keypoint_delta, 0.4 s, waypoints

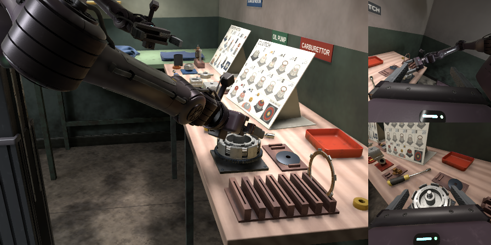R 141 322 797, 56 51 66, 76 1 -65, 110. L -70 117 991, 39 7 -92, -88 -25 -39, 110. Base. Camera 388, 0 36 93, 100 1 0

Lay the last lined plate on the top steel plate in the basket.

R506459493516483505486530482 L500500500 B500500500
